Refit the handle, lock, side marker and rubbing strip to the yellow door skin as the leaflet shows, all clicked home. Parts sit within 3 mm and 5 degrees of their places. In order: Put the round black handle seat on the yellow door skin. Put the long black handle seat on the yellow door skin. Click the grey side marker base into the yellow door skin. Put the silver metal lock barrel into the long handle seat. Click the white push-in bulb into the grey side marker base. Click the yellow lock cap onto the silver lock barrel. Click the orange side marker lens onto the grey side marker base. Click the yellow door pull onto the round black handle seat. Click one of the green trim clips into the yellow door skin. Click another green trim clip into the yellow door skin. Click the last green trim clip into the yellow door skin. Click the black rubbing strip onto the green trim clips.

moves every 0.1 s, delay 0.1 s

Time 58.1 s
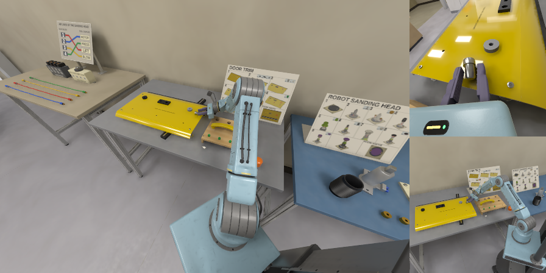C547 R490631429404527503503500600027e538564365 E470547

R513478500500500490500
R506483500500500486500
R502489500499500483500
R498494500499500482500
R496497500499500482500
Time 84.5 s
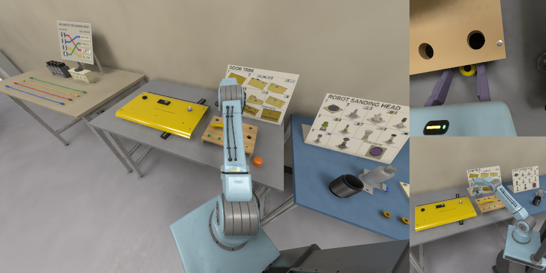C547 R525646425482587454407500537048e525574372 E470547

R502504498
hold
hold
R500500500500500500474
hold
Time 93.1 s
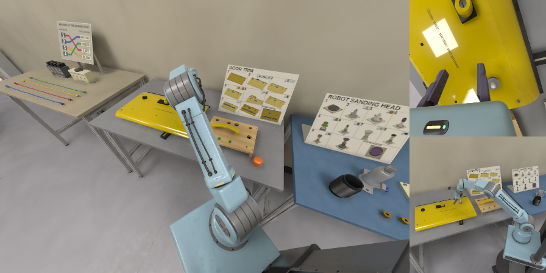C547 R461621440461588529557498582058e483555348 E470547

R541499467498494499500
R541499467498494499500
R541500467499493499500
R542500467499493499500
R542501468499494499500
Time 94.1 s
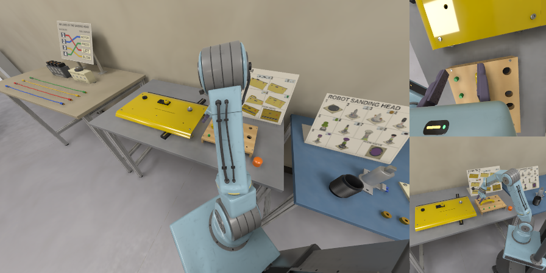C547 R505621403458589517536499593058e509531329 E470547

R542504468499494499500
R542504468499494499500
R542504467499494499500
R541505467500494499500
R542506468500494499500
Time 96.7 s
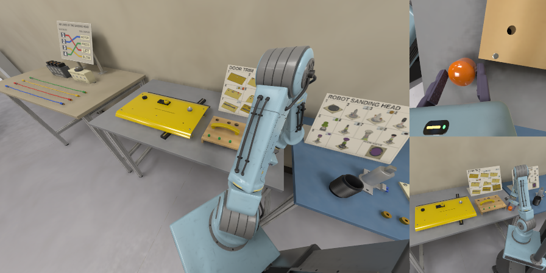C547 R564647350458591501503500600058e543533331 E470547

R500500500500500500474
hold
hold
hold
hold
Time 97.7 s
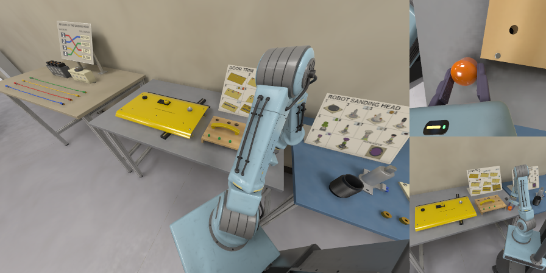C547 R564646349458591501503500600042e543533331 E470547

R500483500
R498479502
R489474511500501500500
R479472522500502501500
R471475531500503501500
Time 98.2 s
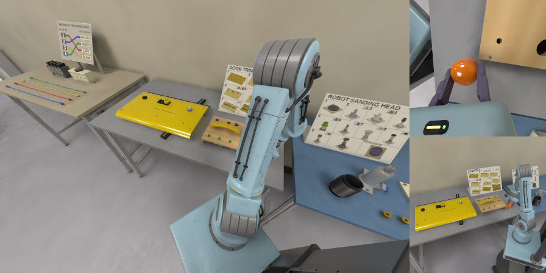C547 R561635353458591502504500600042e538528323 E470547

R467480535500504500500
R463484538500504500500
R462486539500504500500
R464488538501504500500
R463489539501504500500
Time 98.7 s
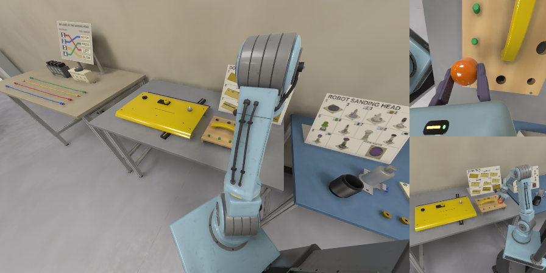C547 R543625372459591504512501599042e528525320 E470547

R463490539500505501500
R462491539500505501500e480507513
R462492539501504500500
R462493539501504500500
R463494539500504500500
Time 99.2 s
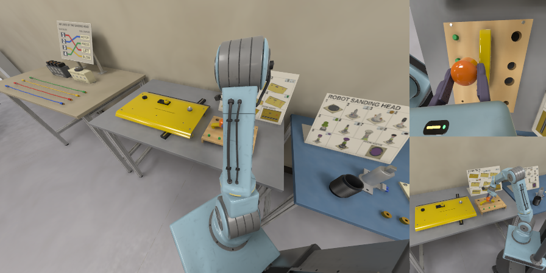C547 R524620391459591508519500598042e518528326 E470547

R463495540500504500500
R463496540501505500500
R464496539501505500500
R463497539500504500500
R463499540500504501500
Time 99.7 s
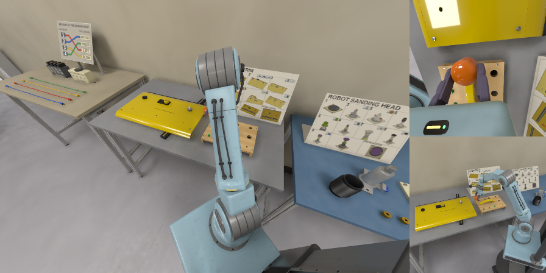C547 R502617415460591511528500596042e508535336 E470547

R463500540501504501500
R463502540501505500500
R464506539501505500500
R468509535501504500500
R478513526
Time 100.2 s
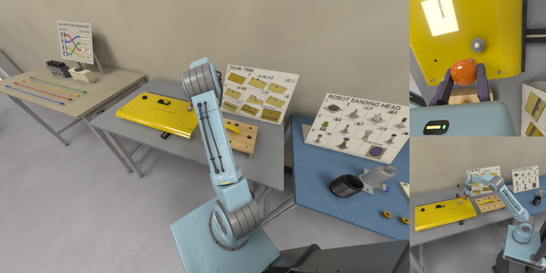C547 R482619436461591514535500594042e497548349 E470547

R487514516500501500500
R495510508500501500500
hold
R501500500
hold
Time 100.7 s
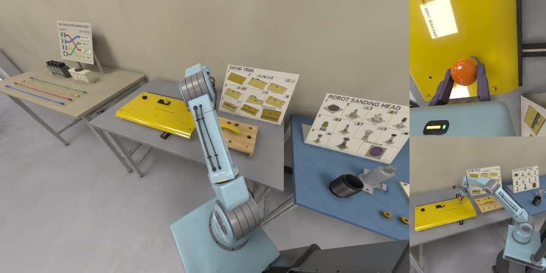C547 R476623442461591515537500593042e493557355 E470547

hold
R501505501
R501510502501500500500
R501511502
R500509500
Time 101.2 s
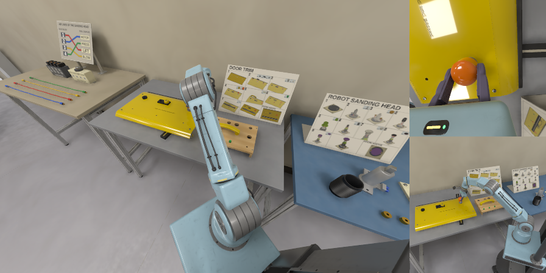C547 R477626442461591516537499593042e493557355 E470547

R500511500
R500513500
R500514500
R500514500
R500515501
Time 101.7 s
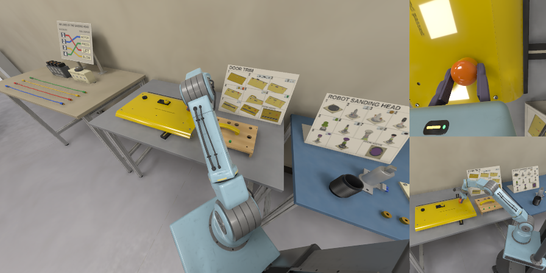C547 R477632442461591516537499593042e493559357 E470547

R501515501
R501516501
hold
hold
R500507501
R500500501
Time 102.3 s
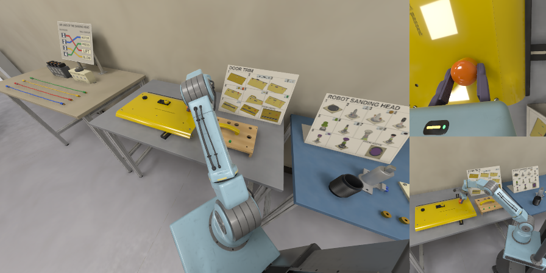C547 R476633443460590516537500593042e493560358 E470547

R500498501
hold
hold
hold
hold
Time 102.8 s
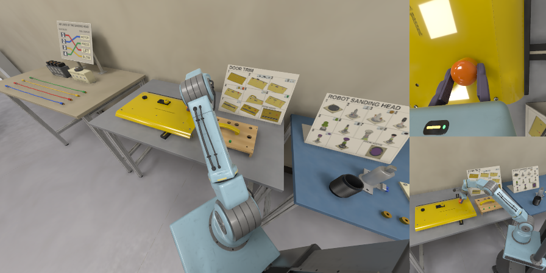C547 R476632442461591516537499593042e493560357 E470547

R501494500
R501488500
R500484500
R500485500
R500486500
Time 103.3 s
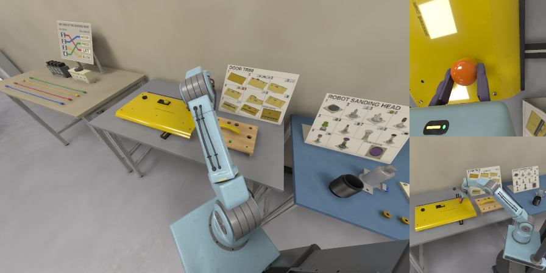C547 R477627442462591516537499593042e493558356 E470547

R500488500
R500492500
hold
hold
hold
R500506500
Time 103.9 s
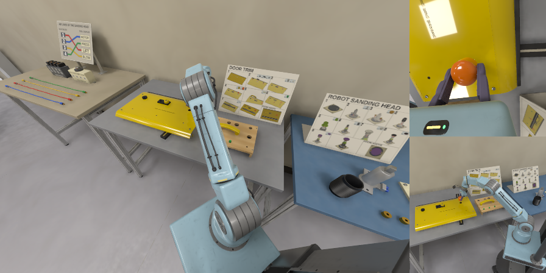C547 R477623442462591516537499593042e494557355 E470547

R499511500499499500500
R499512500
R500510500500500500500
R500511500
R500513500
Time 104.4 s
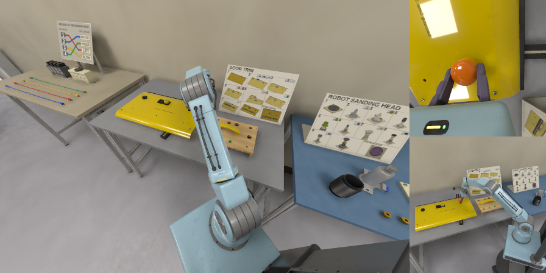C547 R476628442461591515536500593042e493558356 E470547

R500515500
R501515500
R501515500
R500517500
R500518500
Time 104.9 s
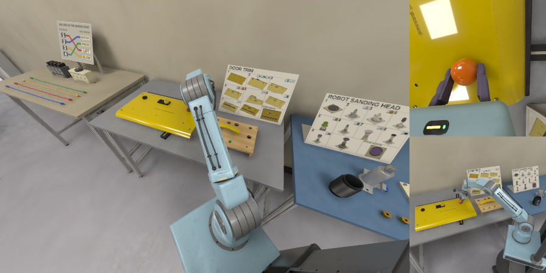C547 R476633443461591516536500593042e493560358 E470547

R500519500
hold
hold
R500509500
R500501500
R500499500
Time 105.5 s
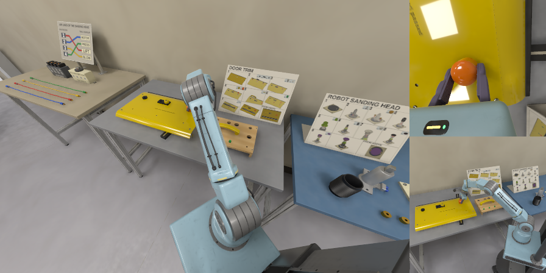C547 R476633443460590515536500593042e493560358 E470547

R500498500
hold
hold
hold
hold
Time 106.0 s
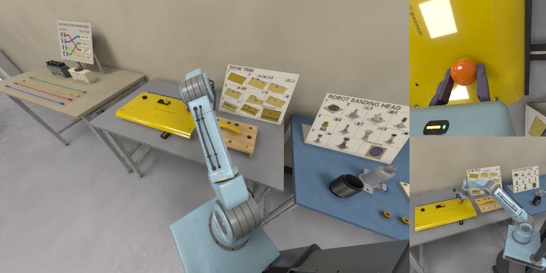C547 R476632442461591515536500593042e493560357 E470547

R500502500
R500503500
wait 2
R500496500
R500490500
R500485500
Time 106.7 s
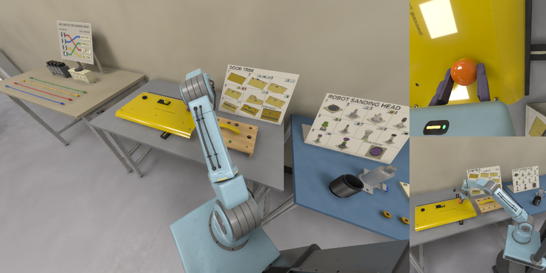C547 R476632442461591515536500593042e493559357 E470547

R500486500
R500496500
R500508500
R500513501
R500512500
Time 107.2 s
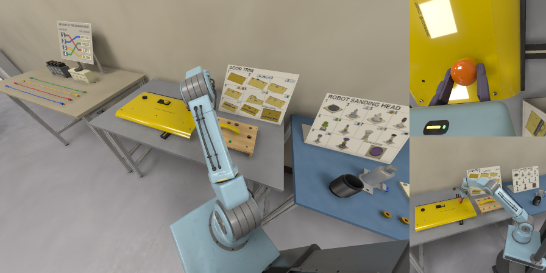C547 R476629442461591515536500593042e493558356 E470547

R500511500
R500512500
R501513500
R501519500
R500524500
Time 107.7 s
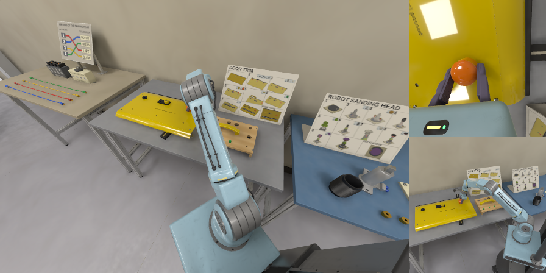C547 R476633443460590516536500593042e493560358 E470547

R500528500
R500529500
R500527500
hold
hold
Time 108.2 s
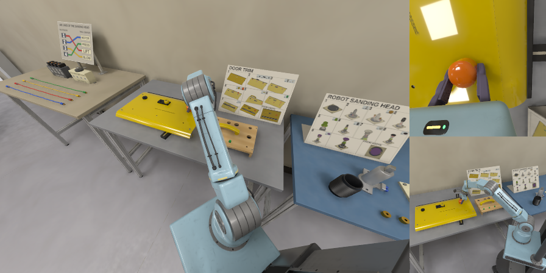C547 R476635443459590516537500593042e493560359 E470547

R499516501
R499509501
R499502501
R500496501
R500495501
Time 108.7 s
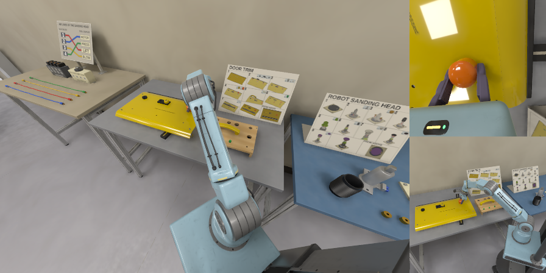C547 R477634442460590516536500593042e493560358 E470547

hold
hold
R500491500
R500483500
R500480500
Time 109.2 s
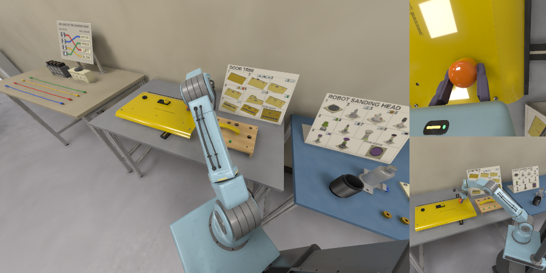C547 R477631442462591515536500593042e493560357 E470547

R500483500
R500489500
hold
hold
hold
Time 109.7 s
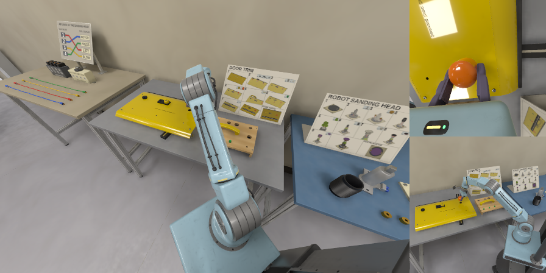C547 R477625442462591515536500593042e494557356 E470547

R501507500
R501513499
R500514500
R500511500
R500510500
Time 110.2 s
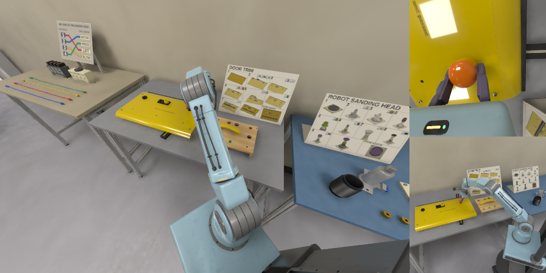C547 R477630442461591515536500593042e493558356 E470547

R500509499
R500508499
R501508500
R501506500
hold
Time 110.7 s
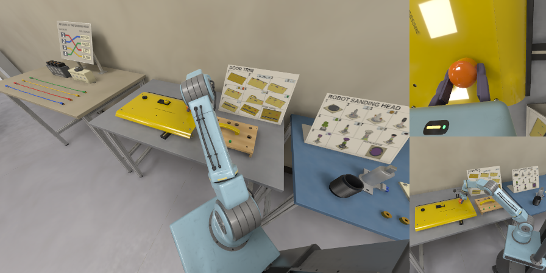C547 R477634442461591515536500593042e493560357 E470547

hold
R500501500500500500511
hold
hold
hold
hold
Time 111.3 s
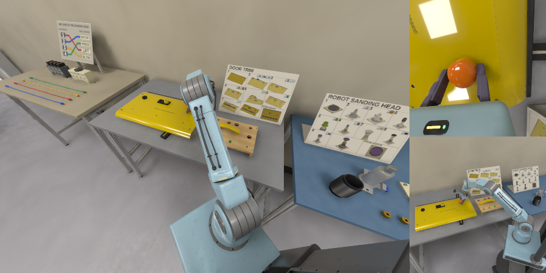C547 R477635442461591516537500593053e493560358 E470547

R501499502
R501498503
R501492503
R500484501
R500478500
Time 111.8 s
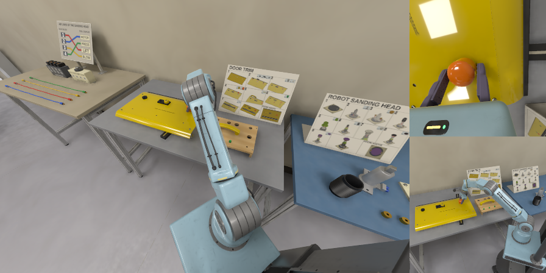C547 R477632443461591516537500593053e494560358 E470547

R499478499
R496483493
R492490487
R490497484
R491500486
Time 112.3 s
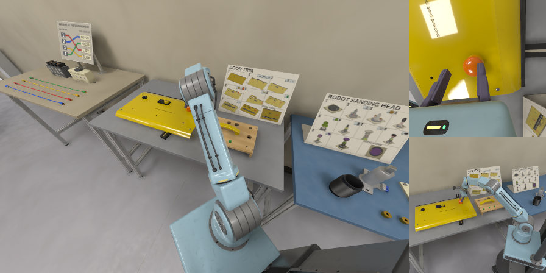C547 R475624439461591516537500593053e493555354 E470547

R495501492
hold
hold
hold
R500506500
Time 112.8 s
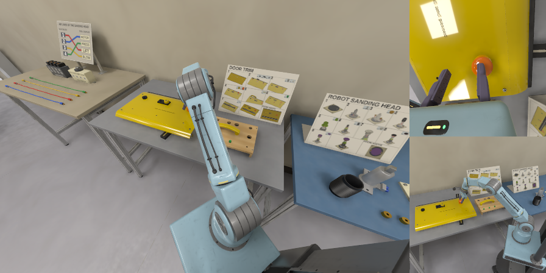C547 R473624437461591516537500593053e492553351 E470547

R500512500e495505503
R500516500
R501519500
R501525500
R501530500
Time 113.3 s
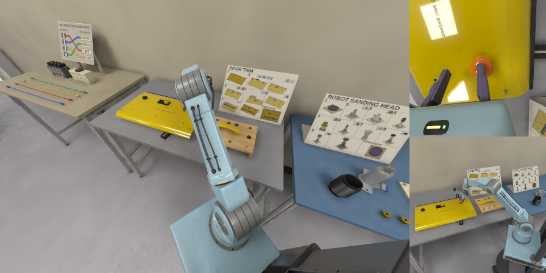C547 R473626437460590517536498593053e490554352 E470547

R500531500
hold
hold
R500521500
R500511500
R500501500
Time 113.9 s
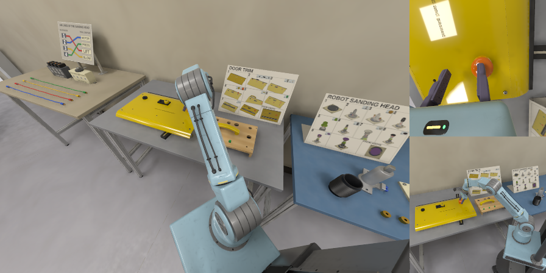C547 R473626437460590518536497593053e491553351 E470547

R501494500
R501492500
hold
hold
hold
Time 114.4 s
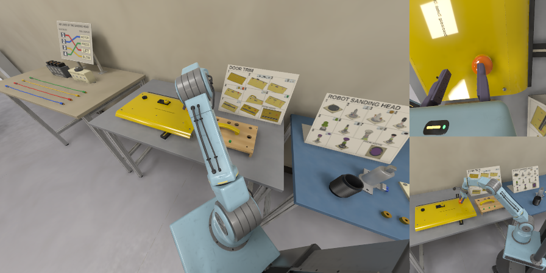C547 R473624436461591516537500593053e491553350 E470547

R503499507500501500503
R507499513
R510501516
R508504514
R505512509
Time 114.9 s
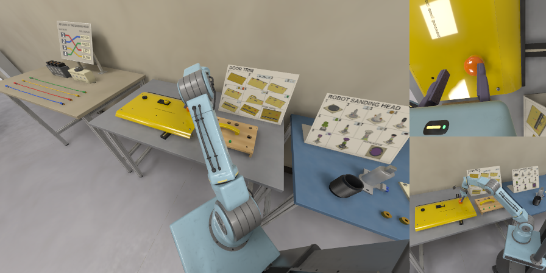C547 R476623441461591516537500593056e492556354 E470547

R502519503
R500521500
R500519500
R499511499
R499504497
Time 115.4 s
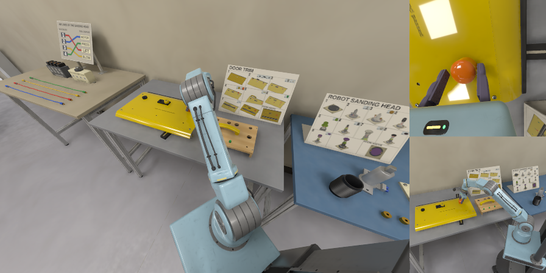C547 R477632443461591516537500593056e493560357 E470547

hold
hold
hold
R500501500500500500483
hold
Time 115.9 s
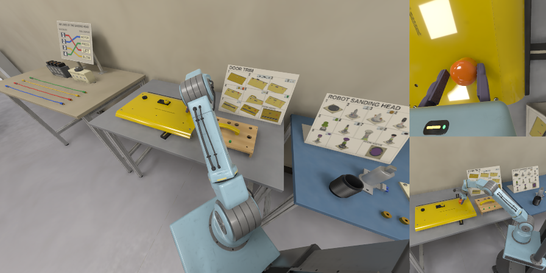C547 R477633442461591516537500593056e492560357 E470547

hold
hold
hold
hold
R500499500500500500496
R499498500
R499497500
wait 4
R500497500500501500510
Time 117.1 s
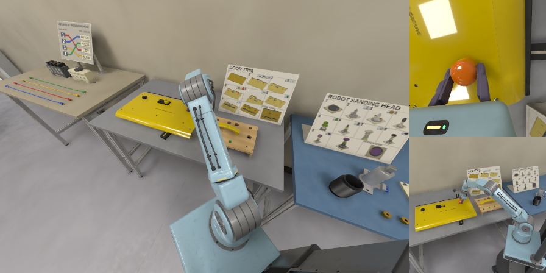C547 R476633442461591516537500593042e492560357 E470547

hold
R499499500
hold
R500501501
R501500502
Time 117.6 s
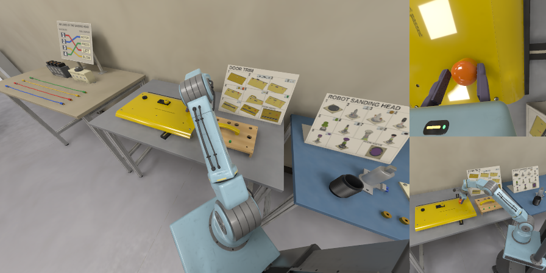C547 R476632443462591516538499593052e492560357 E470547

R501497503
R501491502
R501486500
R500482500
R508481494500500502488
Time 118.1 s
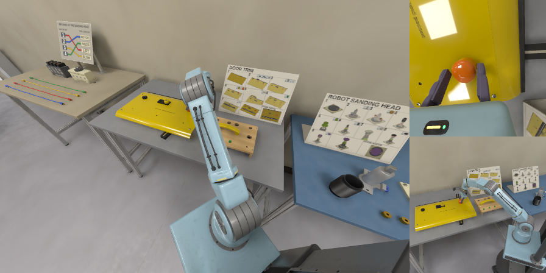C547 R477629443462591516538500593052e493559357 E470547

R522483484502499505500
R535486475503500507500
R540491471503500508500
R542495470503500509500
R543497470503499509500
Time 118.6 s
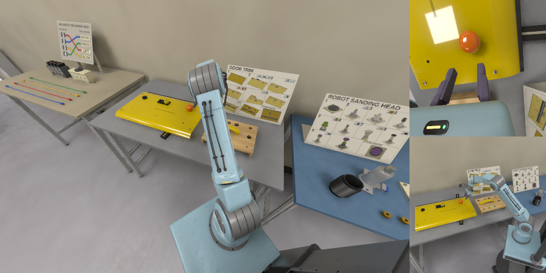C547 R490621434453586519538500593040e502547349 E470547

R543498469503499509500
R542499469503500509500
R542500469503500509500
R543500470504500509500
R543501470503500509500
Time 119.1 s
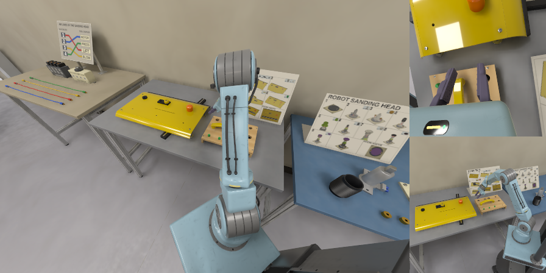C547 R513620417439575525538500593040e520537340 E470547

R543501469503499509500
R542502469503499509500
R543503469503500509500
R542505470503500509500
R540506471503499509500
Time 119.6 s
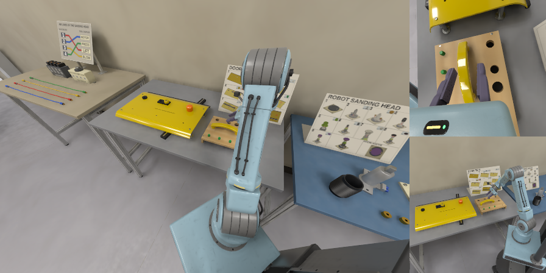C547 R536621400428562530538500593040e537535336 E470547

R533508476503499508500
R522510483502500506500
R512509490501500504500
R505504496
hold
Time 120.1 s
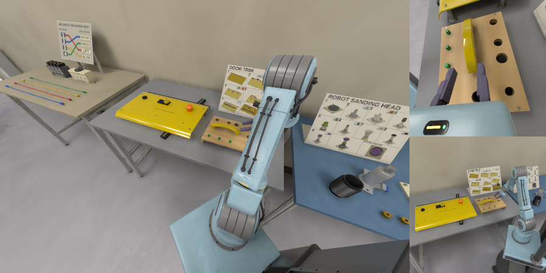C547 R551625389420551532537500593040e551538336 E470547

R500500500
hold
R498506501
R494516502501500500500
R490522503
